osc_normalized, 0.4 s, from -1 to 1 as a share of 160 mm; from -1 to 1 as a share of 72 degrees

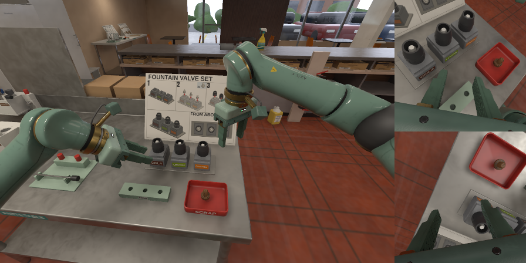R 515 -161 183, 1 0 -100, -45 89 -1, 63. L 504 95 157, 28 -66 -70, -91 -41 2, 40. Base. Head -7 36. Camera 154 -12 485, 80 -10 -59, -13 -99 0

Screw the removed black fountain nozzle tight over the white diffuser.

[-0.056, -0.059, 0.031, 0.000, 0.000, 0.000, -0.14, 0.000, 0.000, 0.000, 0.000, 0.000, 0.000, 0.27, 0.000, 0.000, 0.000, 0.000, 0.000]
